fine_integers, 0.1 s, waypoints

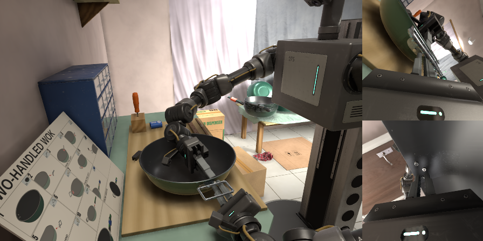R 540 214 86, -29 91 -28, -8 -32 -94, 12. L 527 243 73, 11 -99 8, -72 -2 69, 7. Base. Camera 699 729 475, -15 -92 -36, -98 18 -5
54016,21357,8594,-18687,-1313,3356,1215,52728,24316,7300,14387,-5246,7361,694,0,0,0

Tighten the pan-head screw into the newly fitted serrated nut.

54162,21051,8667,-18620,-1613,3124,1216,52786,24325,7233,14339,-5318,7393,43,1,0,0
